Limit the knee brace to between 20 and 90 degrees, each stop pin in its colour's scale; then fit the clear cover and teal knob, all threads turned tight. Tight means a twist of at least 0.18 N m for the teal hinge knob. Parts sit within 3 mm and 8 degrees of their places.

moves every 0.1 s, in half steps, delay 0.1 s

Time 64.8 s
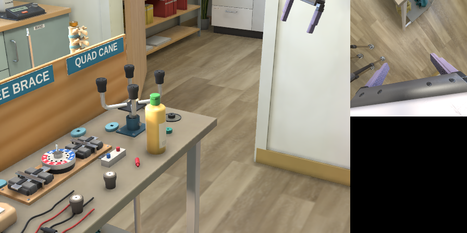C523 R600589638472596498447486583110e693570609

hold
B501502500
B505506500
B510512500
B516518499
B520524499
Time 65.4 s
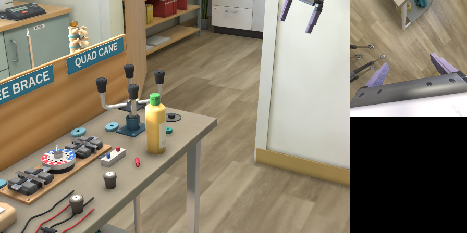C523 R597589637471596498447486583110e691570608

B525530499
B528535499
B532538498
B534541498
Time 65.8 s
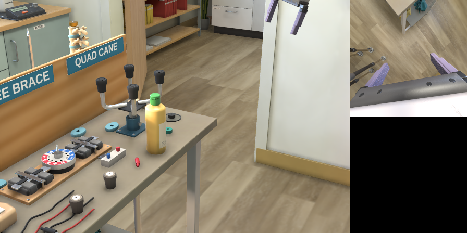C523 R584589633471596498447486584110e677570604

B537543498
B537545498
B538545498
B537545499
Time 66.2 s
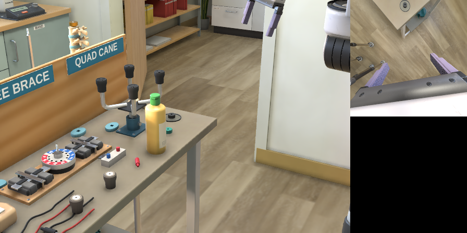C523 R563589627471596498447486584110e656570597

B536543499
B534541499
B532538498
B528534498
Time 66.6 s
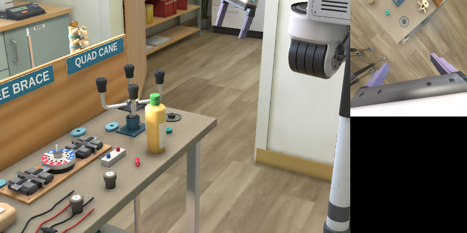C523 R541589621472596498448486584110e635570591

B524529499
B520524499
B515518499
B510512499
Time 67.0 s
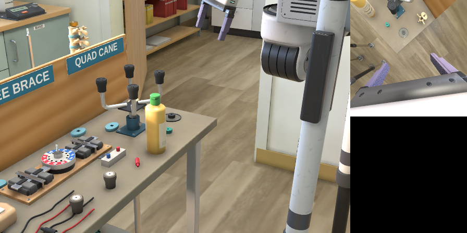C523 R526589617472596499448486584110e619570586

hold
hold
hold
R500500500506476500460
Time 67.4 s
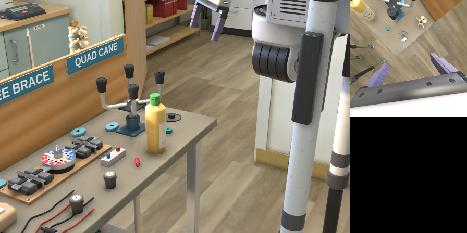C523 R523589616472596499448486584110e616570585

R498500499515450500460
R500500500522424502460e492518506
R502500501526410503500e503494497
R500500500529402502460e505496497
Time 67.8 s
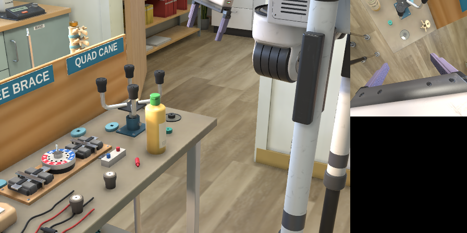C523 R523589616472596499426479564108e615573586

R500498500531398502460e495502503
R500502500531398502460e500500500
R500502500529398502460e502498499
R500498500531398502464e498500501
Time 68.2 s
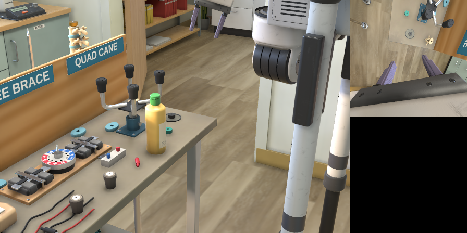C523 R523590616471596498404471497063e615573586

R501502498531398502500e501494498
R499500502531398502500e503492497
R500498500531398502500
R500502500529398502500e497510503
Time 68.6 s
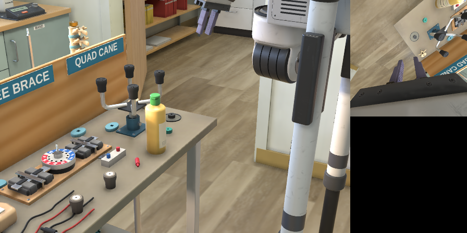C523 R523589616471596499431479430027e616571585

R500500500529402502500e502494499
R500500500525416501500
R499500498521432500500
R491502487513456499500e495508505
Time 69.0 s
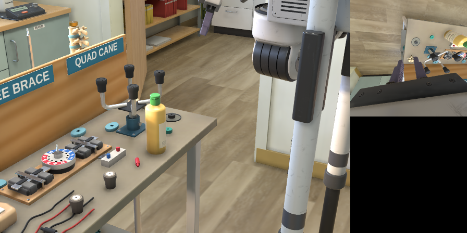C523 R523589616471596499490496401027e615572586

R481502470509474498500e493494504
R468504445508480494500e487486509
R455506425510476493500e472486517
R444508411511472491500e460478524
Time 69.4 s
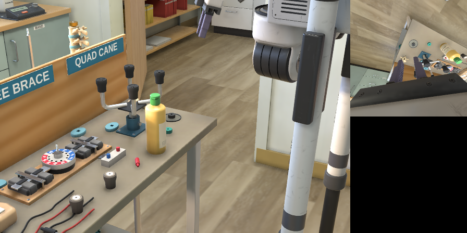C523 R519590610474596499515503401027e613572587

R442510405511470489500e451472528
R440508402513468489500e439468531
R440508402513468489500e429466532
R438508404511468491500e417460531
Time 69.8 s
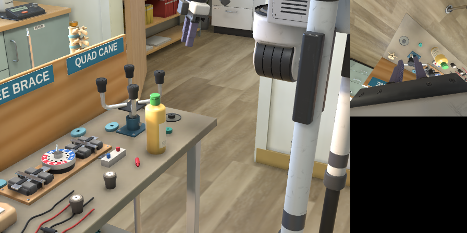C523 R508592592481598503535510407027e604567593

R438508404511468491500e407456528
R440508404511468491500e400456524
R440508404513468491500e387454518
R440508404513468489500e376452511
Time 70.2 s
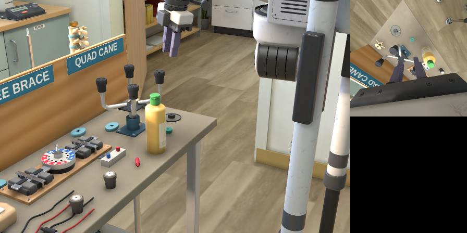C523 R495593572486599508556514418027e585558598

R438508404513468489500e366454502
R438508404511468489500e363456491
R437508405511468491500e363460478
R437510405511466491500e358478473
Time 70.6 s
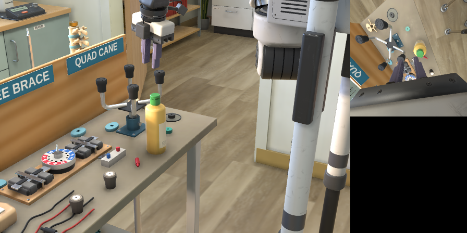C523 R483595553492599515574516434027e559548599

R439516408513466489500e356490464
R441526415513464489500e365494454
R444536424513464489500e382494448
R449548438513464489500
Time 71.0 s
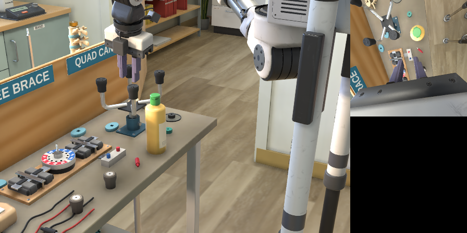C523 R470598534495597522588515455027e530545592

R454560450513464489500
R460574464513464489500
R467582476513464489500e436530463
R474594490513464489500e449528469
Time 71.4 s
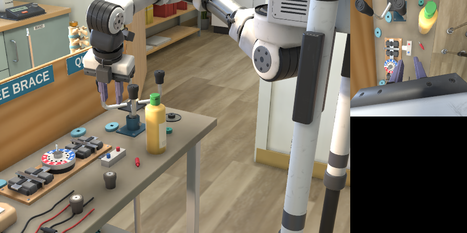C523 R461610524496595531597510480027e511547582

R479602500513464489500e458522472
R485600510513468491500e468528481
R487590515510472493500e476532489
R492566512506480493500
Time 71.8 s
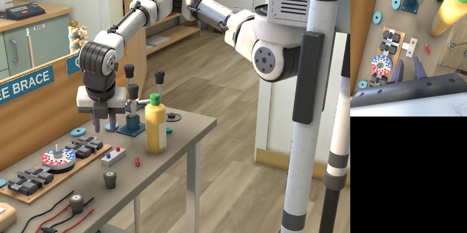C523 R456630523495592539600503505027e502553576

R495544509505488497500
R499520504502494499500
hold
R500500500
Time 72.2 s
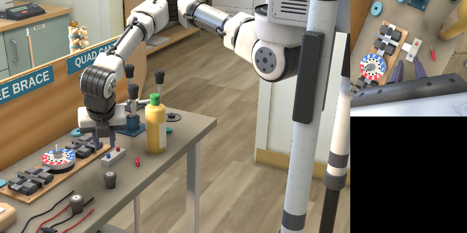C523 R455640525494591542599500515027e499557576

hold
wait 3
R498498499
hold
hold
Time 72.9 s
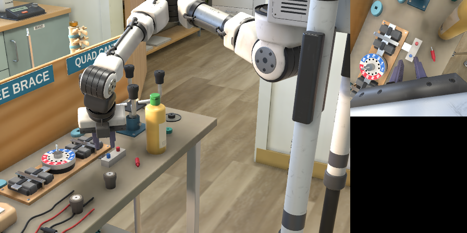C523 R455640525494591542599500515027e499557576

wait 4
R502514509
R503528518
R506538523
R507540521
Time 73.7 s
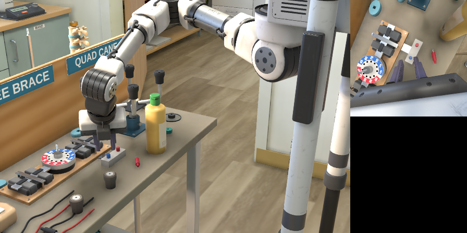C523 R455643527494591542599500515027e500559577

R504536514
R500528506e498508499
R500514500e497502497
hold
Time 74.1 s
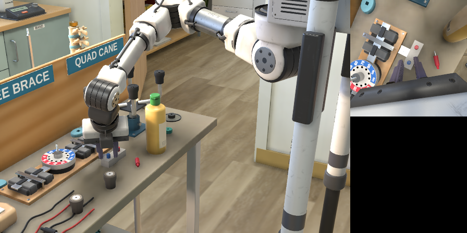C523 R456650530494591542599500515027e501562578

hold
R500502500500500500473
hold
hold
R502502501
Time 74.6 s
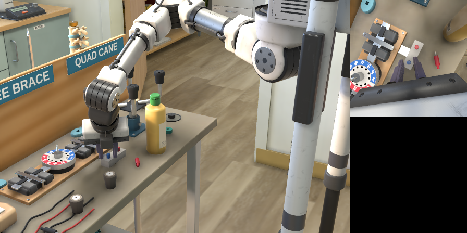C523 R456650530493591542599500515018e500562578

hold
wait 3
R500486500
R500468500500504500500
R498452501500516500500
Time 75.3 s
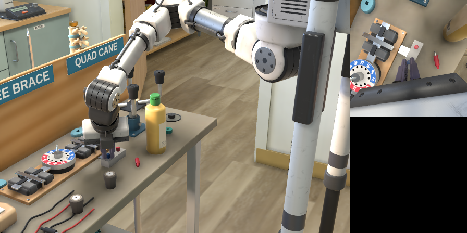C523 R456649530494591542599500515009e501562578

R496446501500528500500
R494444500500536500500e498474491
R492444498500538500500
R484448498500540500500
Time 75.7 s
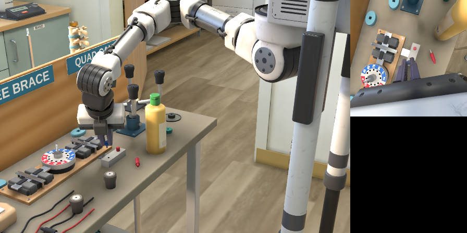C523 R455639530501591542600500499009e501558577

R476458497500540500500
R464476496502540501500
R452488493502540501500
R446496493500540500500e463512463
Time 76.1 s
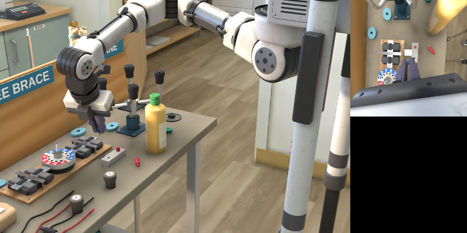C523 R451630529512591540596500471009e498556574

R441498494500540500500e463512461
R440500493500540500500e465516461
R440506491500540500500e464524459
R446528493502534501500e467532462
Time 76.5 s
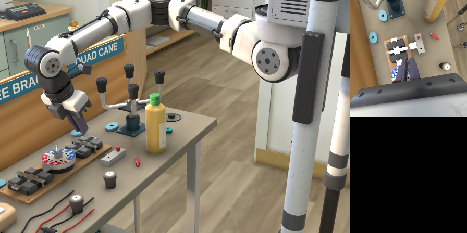C523 R439630528524591535584500445009e491559566

R455546496501526502500e470538467
R472550496501514502500e479536478
R484538498e491524489
R494522498e495512495
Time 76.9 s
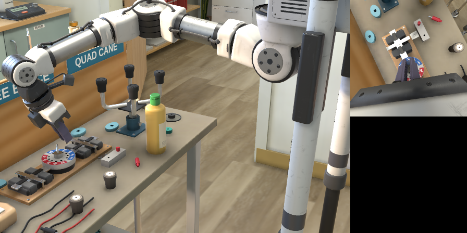C523 R430637527530590531571500430009e485566560

Re500504500
hold
hold
hold
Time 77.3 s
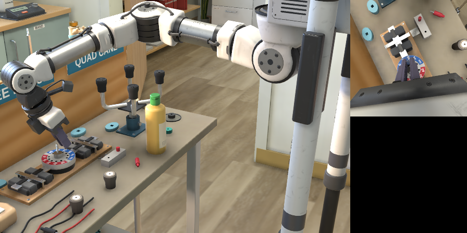C523 R429640526529591531572501430009e485567559

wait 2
R499508502
R501514502
R501518502
R500516500
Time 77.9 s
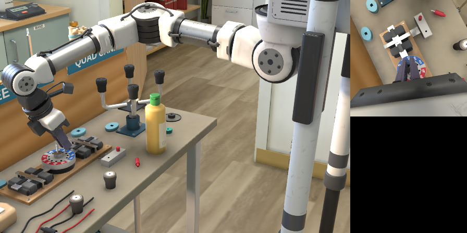C523 R430641527529591531572500430009e485568559

R500516500
R500516500
R500514500
R500512500
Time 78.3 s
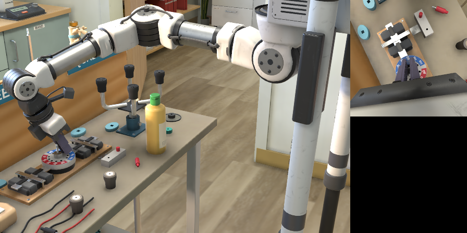C523 R429645527529591530572501430009e484570559

hold
hold
R500506500498500499510
hold
hold
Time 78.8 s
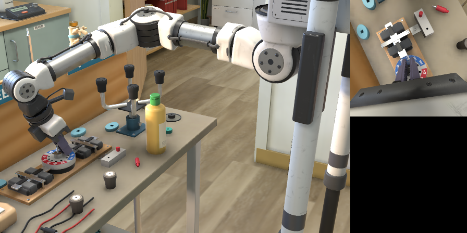C523 R429645527529591531572500430009e484571559

hold
R496506505
hold
hold
R496490505e502484501
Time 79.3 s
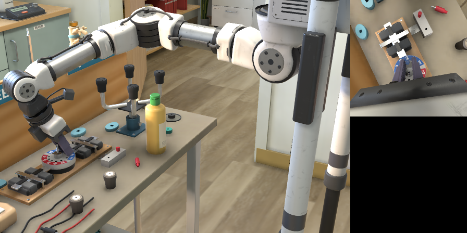C523 R430645526530591530572499430018e484571559

R498472506
R507460504502492501500
R517458505504480499508
R529470508505470497500
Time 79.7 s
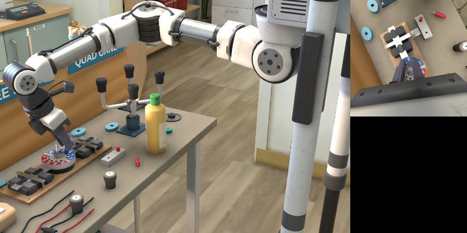C523 R430640527529590532574500433019e485567560

R539480511507464498500
R548492514507462498500
R550496514507460498500e525470528
R553498513507460498500e526470526
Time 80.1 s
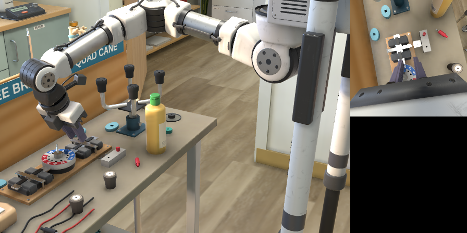C523 R439636529520588542588502453027e489562564

R551498512507460498500e526470524
R553500513507462496500
R551498512505462495500
R551500510505460495500
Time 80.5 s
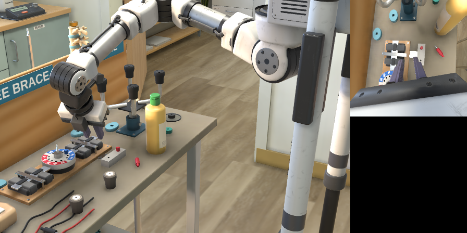C523 R449636532509586551598502480027e494556570

R549500512507460498500
R549510510507466498500
R543520508505472497500
R531528507502482499500e508500508
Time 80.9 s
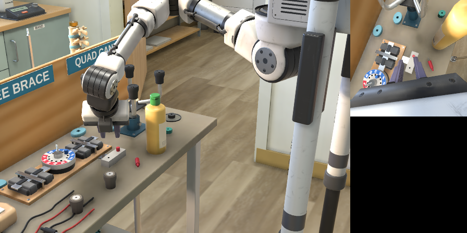C523 R459637534496583555600501506027e500553574

R518530503e501506504
R508520500
hold
hold
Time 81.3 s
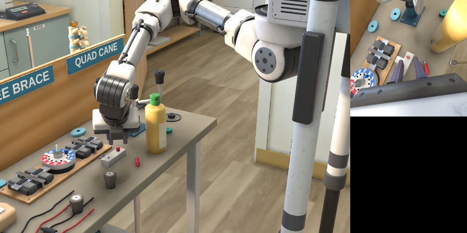C523 R462642534493583556599500511027e501554576

hold
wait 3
R497508512
R494516521
R492526527
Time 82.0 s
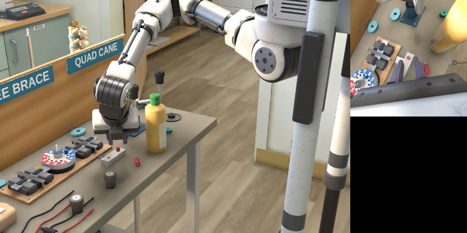C523 R462643536493583556599500511027e501554576

R493528525
R496528515
R498522506
hold
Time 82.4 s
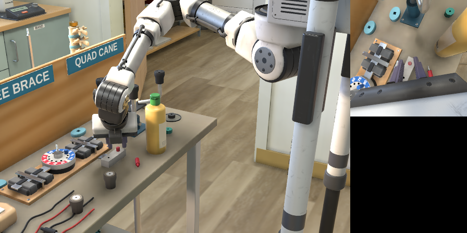C523 R461648540494583556599500511027e502557578

R501504498
hold
R500500500500500500473
hold
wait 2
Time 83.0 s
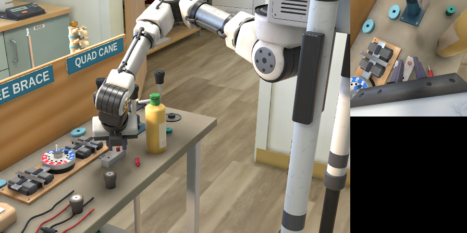C523 R461649540494583556599500511027e502558578

hold
hold
hold
hold
R498484499
